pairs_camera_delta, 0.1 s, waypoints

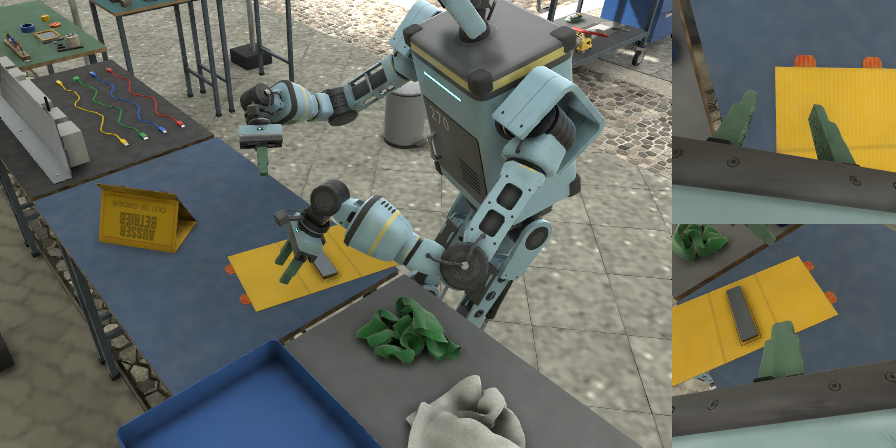R -186 -139 1534, 12 94 -30, -98 7 -18, 0. L -119 102 1344, -52 76 40, -23 -58 78, 56. Base. Camera 1792, 0 -80 -60

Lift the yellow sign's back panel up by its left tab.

R: position x=-12 y=+26 z=+0 rotation rx=-1.2 ry=+0.1 rz=+1.3 | L: position x=-22 y=+0 z=+2 rotation rx=-0.1 ry=-4.1 rz=-1.9 | base forward=+1 left=+0 turn_left=+0.0
